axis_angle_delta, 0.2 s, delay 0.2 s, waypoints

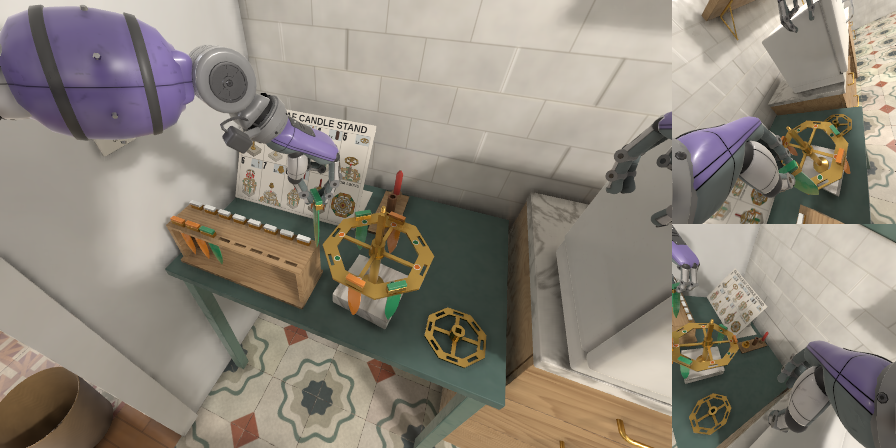R 439 -301 1172, -1 0 -100, 97 25 -1, 41, tips 15 19 124, 24 75 125, 6 75 125, -10 40 66. L 506 101 1073, 0 1 -100, -47 88 1, 7, tips 15 -35 124, 24 -58 125, 7 -58 125, -10 -42 57. Base. Camera 123 11 1400, 70 10 -71, 14 -99 0

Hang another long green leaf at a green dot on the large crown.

right position: 0.0 0.0 0.0; rotation: -0.01 -0.99 0.12 0.3; gripper: 4.2; thumb: 0.0 0.0 0.0; middle: 0.0 0.0 0.0; ring: 0.0 0.0 0.0
left position: -0.4 -2.0 -1.0; rotation: -0.11 -0.02 -0.99 4.5; gripper: 0.0; thumb: 0.2 -1.3 -0.4; index: -0.1 0.7 -0.2; middle: -0.1 0.6 -0.3; ring: 0.0 0.0 0.0
base: 0.0 0.0 0.0
